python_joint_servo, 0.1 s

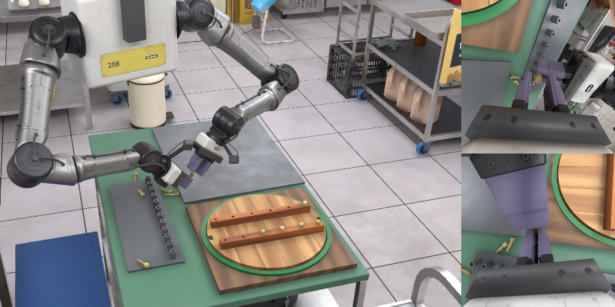R joints 49 29 -99 116 41 -37 5, 300 52 954, 0 71 -71, 100 0 0, 5. L joints 23 48 -62 128 58 -56 63, 301 91 987, 0 -64 -77, 0 -77 64, 24. Torso joints 595. Base. Camera 1705 -666 1982, -73 46 -51, 52 85 1
right.servo_j([0.859, 0.511, -1.733, 2.021, 0.716, -0.641, 0.087])
right.gripper.move(0.005)
left.servo_j([0.397, 0.842, -1.088, 2.238, 1.021, -0.976, 1.098])
left.gripper.move(0.024)
torso.move(0.595)
base.move(0.000, 0.000, 0.000)

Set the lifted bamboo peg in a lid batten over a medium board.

right.servo_j([0.859, 0.509, -1.732, 2.020, 0.716, -0.641, 0.088])
right.gripper.move(0.000)
left.servo_j([0.389, 0.815, -1.099, 2.211, 0.999, -0.972, 1.094])
left.gripper.move(0.000)
